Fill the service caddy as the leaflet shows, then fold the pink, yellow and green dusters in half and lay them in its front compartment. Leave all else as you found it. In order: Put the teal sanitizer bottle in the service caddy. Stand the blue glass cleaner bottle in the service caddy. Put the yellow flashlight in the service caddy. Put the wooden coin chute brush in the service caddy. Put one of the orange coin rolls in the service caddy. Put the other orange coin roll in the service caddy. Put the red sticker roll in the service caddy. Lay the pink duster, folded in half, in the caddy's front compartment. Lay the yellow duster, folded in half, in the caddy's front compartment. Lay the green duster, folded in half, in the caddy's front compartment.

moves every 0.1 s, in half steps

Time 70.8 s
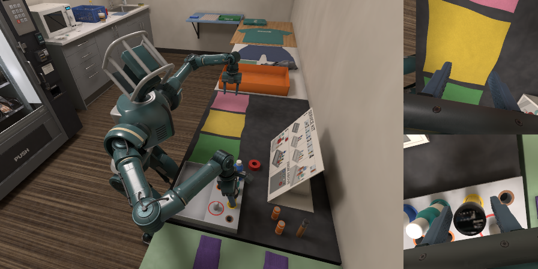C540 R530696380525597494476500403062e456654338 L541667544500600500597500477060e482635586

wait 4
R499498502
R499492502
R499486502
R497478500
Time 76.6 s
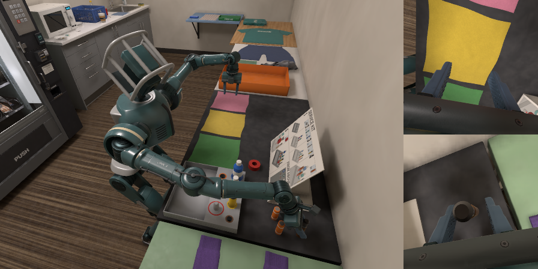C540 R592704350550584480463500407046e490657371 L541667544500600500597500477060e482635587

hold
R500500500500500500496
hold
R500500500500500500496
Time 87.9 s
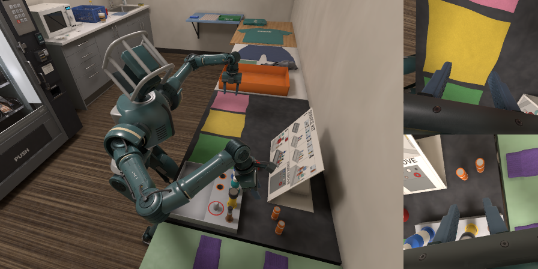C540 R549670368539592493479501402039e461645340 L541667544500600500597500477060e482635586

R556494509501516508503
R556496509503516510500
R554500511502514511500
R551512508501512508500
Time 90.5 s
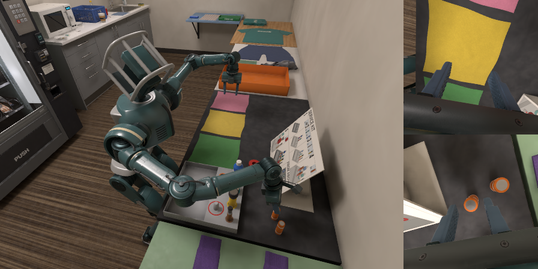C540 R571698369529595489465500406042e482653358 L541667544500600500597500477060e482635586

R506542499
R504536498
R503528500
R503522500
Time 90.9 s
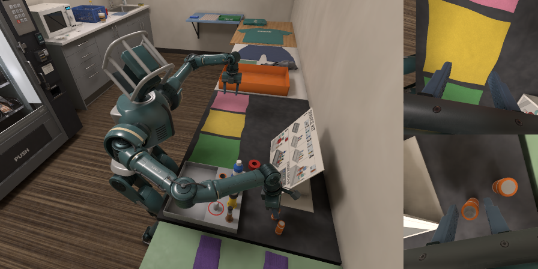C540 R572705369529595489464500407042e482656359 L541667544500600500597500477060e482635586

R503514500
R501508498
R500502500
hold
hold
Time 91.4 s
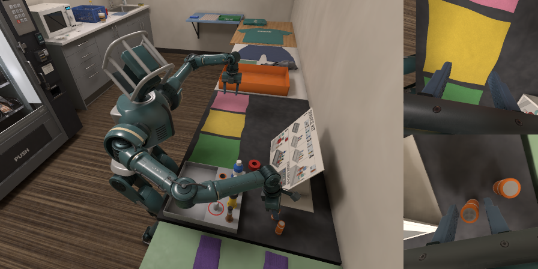C540 R572706369529595489464500407042e482657360 L541667544500600500597500477060e482635586

R500500500
R500500500500500500497
hold
R500500500500500500497
R500500500500500500497
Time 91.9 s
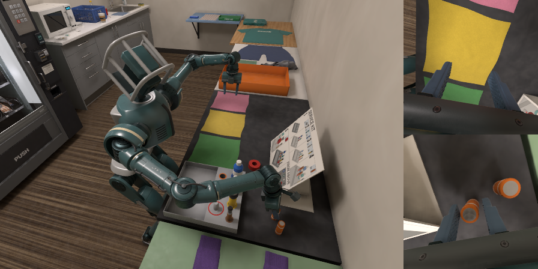C540 R572706369529595489464500407036e482657360 L541667544500600500597500477060e482635586

R500500500500500500497
R500500500500500500497
R500500500500500500497
R500500500500500500497
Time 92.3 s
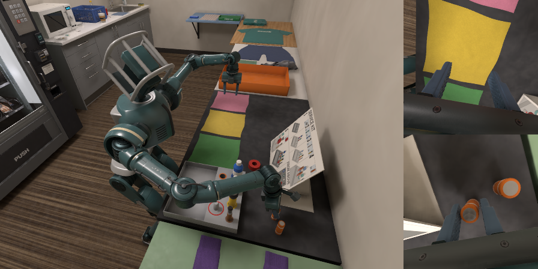C540 R572706369529595489464500407030e482657360 L541667544500600500597500477060e482635586

R500500500500500500497
R500500500500500500497
R500500500500500500497
R500500500500500500497
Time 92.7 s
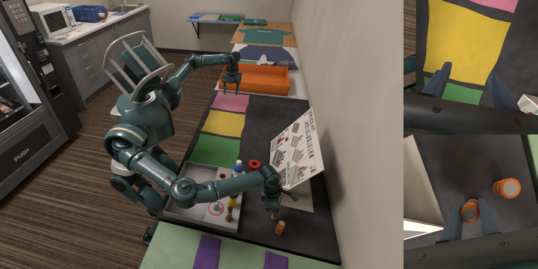C540 R572706369529595489464500407025e482657360 L541667544500600500597500477060e482635586

R500500500500500500497
hold
R500500500500500500497
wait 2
R500494500
R500486500
R500474500
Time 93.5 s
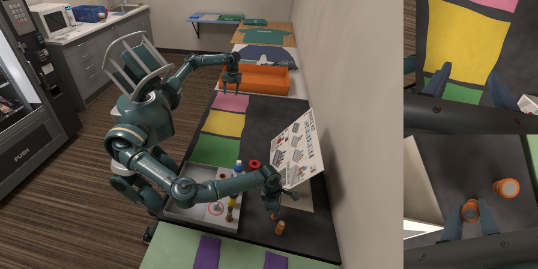C540 R572705369529595489464500407025e482657360 L541667544500600500597500477060e482635586

R499466502
R497458500
R497452500
R497444500
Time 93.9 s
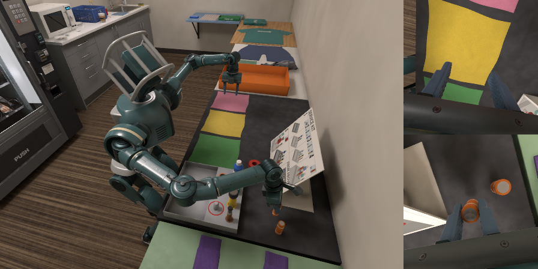C540 R572697369529595489464500407025e482653359 L541667544500600500597500477060e482635586

R497438500
R497436500
R496438502
R491440506
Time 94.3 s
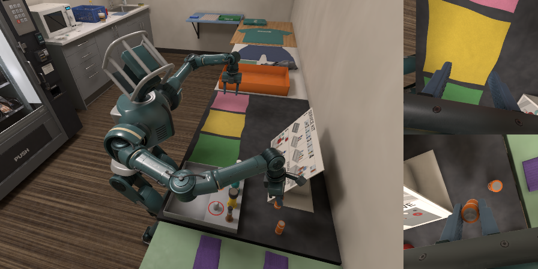C540 R571685369529595489464500407025e483646360 L541667544500600500597500477060e482635586

R485438506
R480440507
R477444510500498500500
R473446512
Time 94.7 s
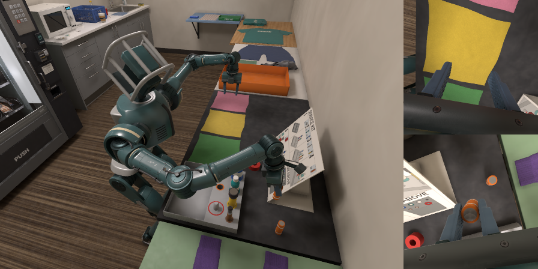C540 R567671371529595489465500406025e481641358 L541667544500600500597500477060e482635586

R472446514
R471448516
R469456522
R463468530500498500500
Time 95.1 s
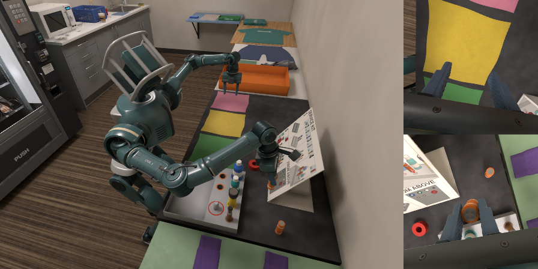C540 R561660375529595489465500406025e479636356 L541667544500600500597500477060e482635586

R457480538
R456492542500496500500
R455498544
R455500544500496503500
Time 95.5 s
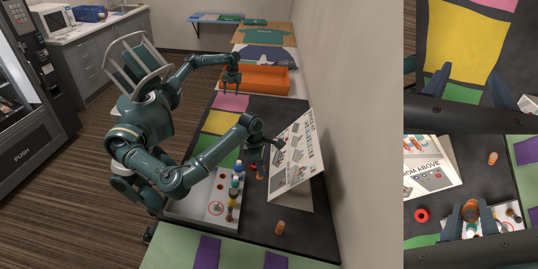C540 R551658384530595490467500406025e476636353 L541667544500600500597500477060e482635586

R456498545502496501500
R456498545500496500500e487488490
R456500542500496500500e488482493
R455498544500496500500
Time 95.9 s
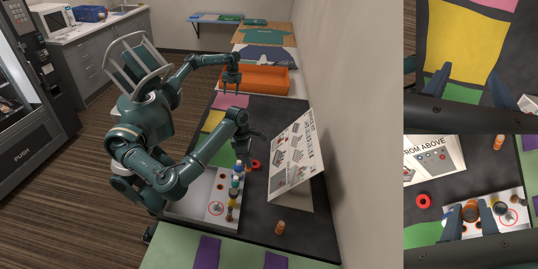C540 R541658393530595491470500405025e473634351 L541667544500600500597500477060e482635586

R456498545500496500500e494486498
R455498546500496503500e493476500
R455498544500496503500e496482502
R456498545500496500500e501488506
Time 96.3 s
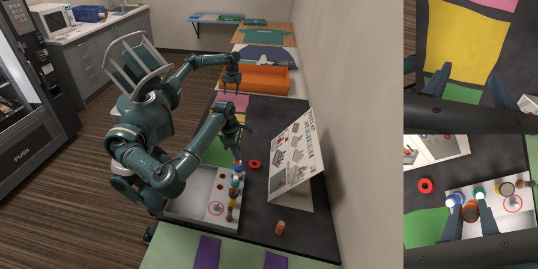C540 R532658403530595491473500404025e472631351 L541667544500600500597500477060e482635586

R458498543500496500500
R455500544e501486506
R458504543500496500500e495472506
R467520538e498482506
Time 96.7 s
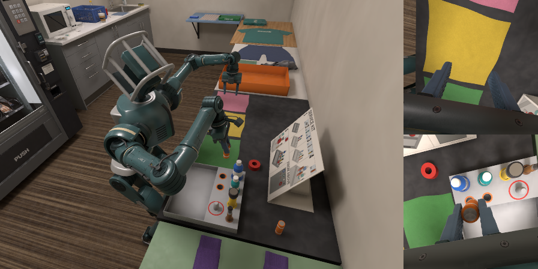C540 R522658413530595492475500403025e472627353 L541667544500600500597500477060e482635586

R476536529
R488552519
R500558510
R505562506
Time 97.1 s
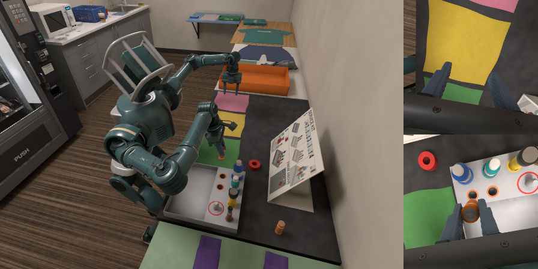C540 R520669417530595492476500403025e474630353 L541667544500600499597500477060e482635586

R504560505
R504558505
R505556504
R507552500
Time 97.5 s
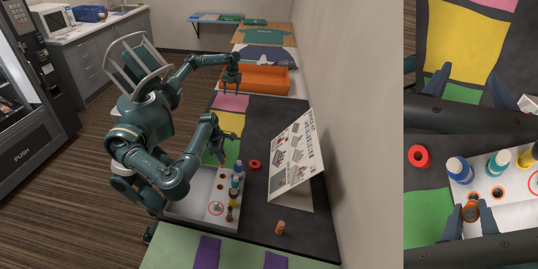C540 R520681418530595492476500403025e475636353 L541667544500600500597500477060e482635586

R507546500
R506538499
R504530498
R504522498
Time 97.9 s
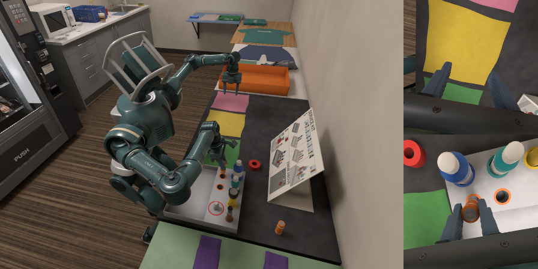C540 R522690418530595492476500403025e476641353 L541667544500600500597500477060e482635586

R503514500
R500506500
hold
hold
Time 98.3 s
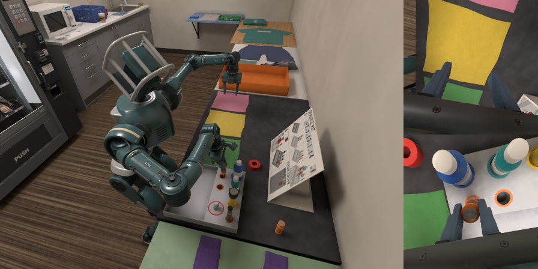C540 R522694418530595492476500403025e476642353 L541667544500600500597500477060e482635586

hold
R499502502502500501500
R498506503
R497508500
R497508500
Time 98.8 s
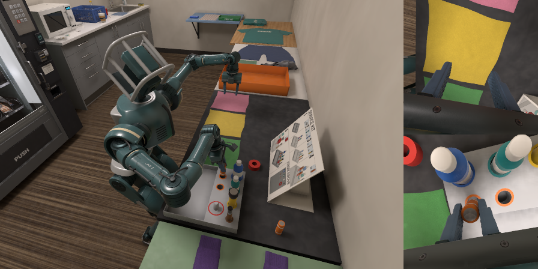C540 R522695418530595493476500403025e476643352 L541667544500600500597500477060e482635586

R500506500
R500504500
R500504500
R500506500
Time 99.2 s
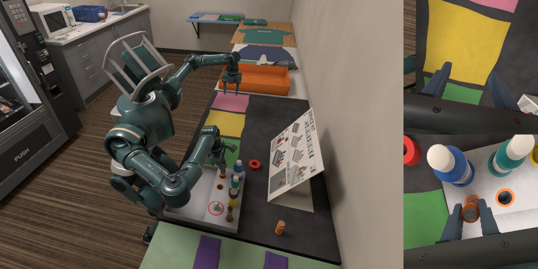C540 R522696418530595493476500403025e476644352 L541667544500600500597500477060e482635586

R500506500
R500506500
R499508502
R499510502
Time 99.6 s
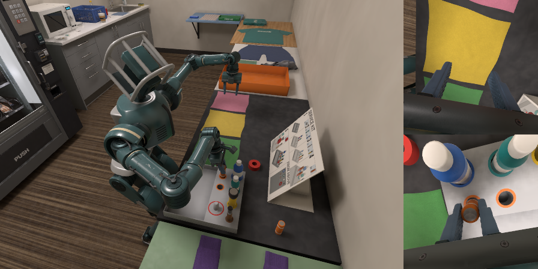C540 R522698418530595493476500403025e476645352 L541667544500600500597500477060e482635586

R500512500
R500514500
R500514500e500498500
R500514500
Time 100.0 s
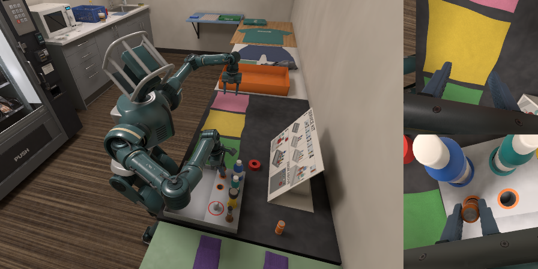C540 R522701418530595493476500403025e476646352 L541667544500600500597500477060e482635586

R500512500
R498512499
R500510500
R500506500
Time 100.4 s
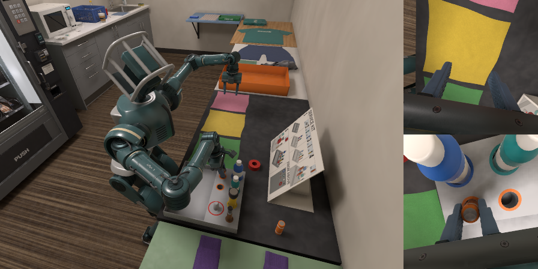C540 R522704418530595493476500403025e477647352 L541667544500600500597500477060e482635586

hold
hold
R500500500500500500519
hold
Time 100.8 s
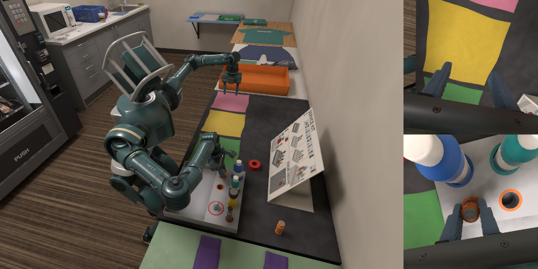C540 R522705418530595493476500403030e477647352 L541667544500600500597500477060e482635586

hold
hold
hold
hold
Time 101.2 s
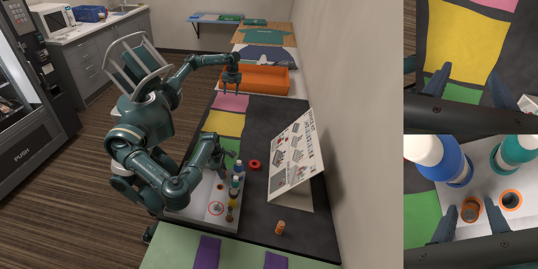C540 R522705418530595493476500403044e477647352 L541667544500600500597500477060e482635586

hold
hold
hold
R497492500 Le499490502
R496484502
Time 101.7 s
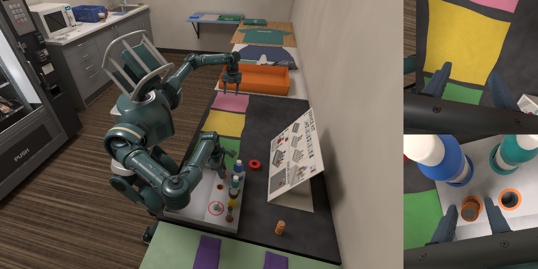C540 R522703418530595493476500403044e477646352 L541667544500600500597500477060e482634587

R496476502
R494470501
R492458501
R492452501
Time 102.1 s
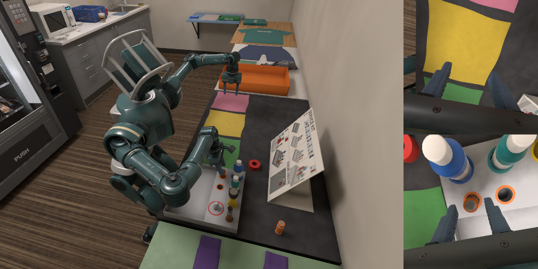C540 R520697419530595493476500403044e476642352 L541667544500600500597500477060e482634587

R493442502
R494436501
R497432500
R501432498
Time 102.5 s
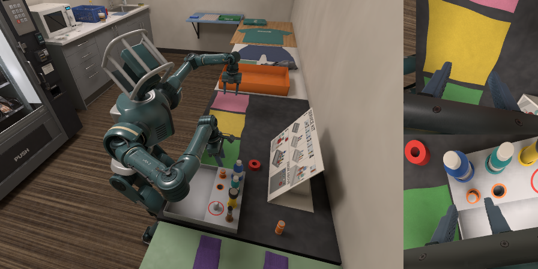C540 R519682419530595493476500403044e475636352 L541667544500600500597500477060e482634587

R504434498
R509436492
R521452476
R533470460500502500500
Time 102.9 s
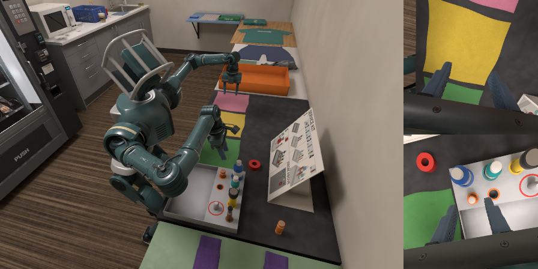C540 R522670416530595493476500403044e474630353 L541667544500600499597500477060e482634587

R538488449500504497500
R541496446500504497503
R541500446
R542502444498504499500
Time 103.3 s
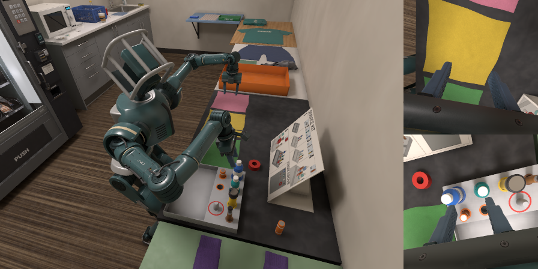C540 R530668405530595492474500403047e470632349 L541667544500600500597500477060e482634587

R542502444
R542500444500504497500e489498492
R542500447500504497500e492500494
R542500447
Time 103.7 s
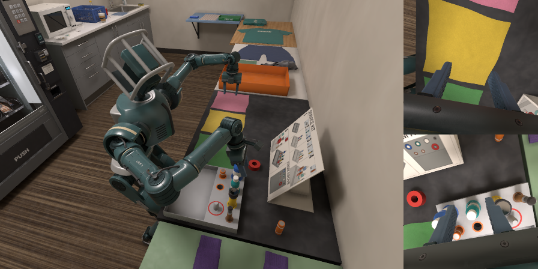C540 R540669391531595491471500404047e468633347 L541667544500600499597500477060e482634587

R541502446498504499500
R539500444
R541500446500504497500
R542500444500504497500
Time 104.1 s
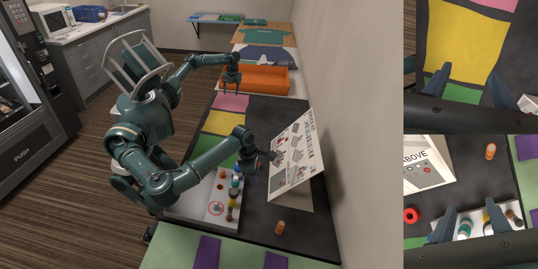C540 R548669380531594490469500405047e468634347 L541667544500600499597500477060e482634587

R541502446
R540502447498504499500
R541502448
R542504447500504497500
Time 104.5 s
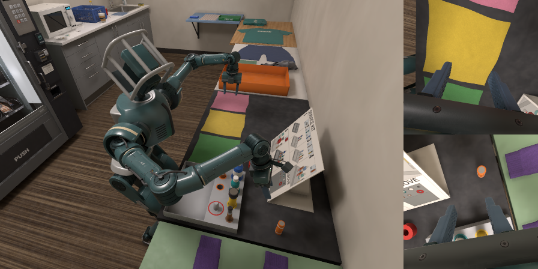C540 R558669367531594489466500406047e471635349 L541667544500600500597500477060e482634587

R539516452
R534532458
R530548467498502499500
R525558476
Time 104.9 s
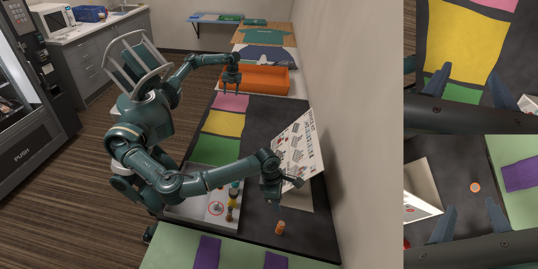C540 R565677358532594488465500406047e474638351 L541667544500600500597500477060e482634587

R519556482
R515548484
R514538488
R512532491
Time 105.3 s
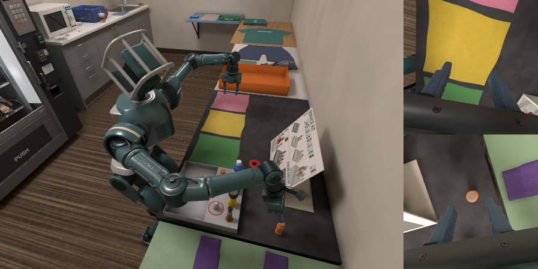C540 R569687355532594488465500406047e476643352 L541667544500600500597500477060e482634587

R508524493
R506516495
hold
R501502498
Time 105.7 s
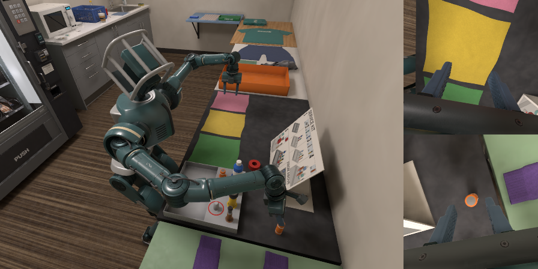C540 R570690354532594488465500406047e477645353 L541667544500600500597500477060e482634587

hold
hold
R500504500
R503512500
R504518498
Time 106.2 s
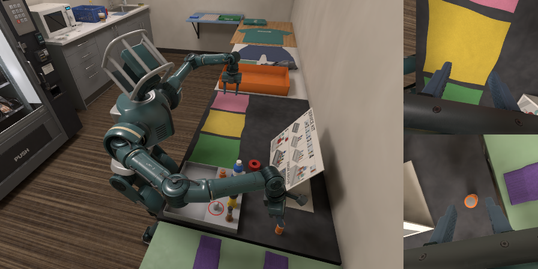C540 R570692354532594488465500406047e477645353 L541667544500600500597500477060e482634587

R506524499
R506530499
R506534499
R506536499
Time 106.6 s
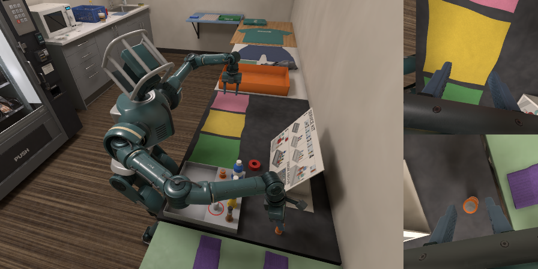C540 R571699354532594488465500406047e478648354 L541667544500600500597500477060e482634587

R506536499
R506532499
R503526500
R501520498
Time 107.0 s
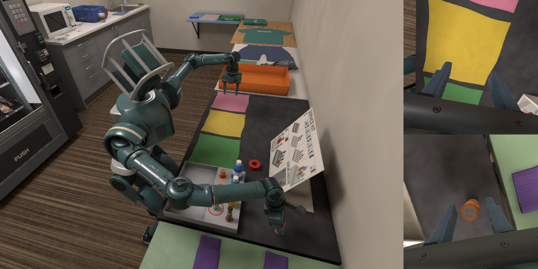C540 R572705354532594488465500406047e479651355 L541667544500600500597500477060e482634587

R501512498
R500506500
hold
hold
hold
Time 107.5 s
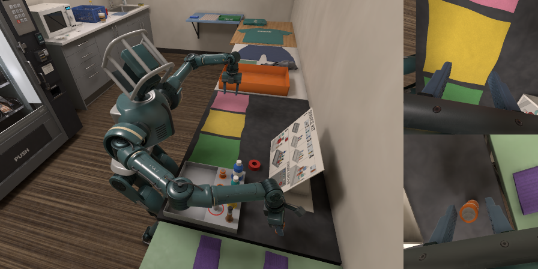C540 R572706353532594488465500406047e479652355 L541667544500600500597500477060e482634587

R500500500500500500497
hold
R500500500500500500497
hold
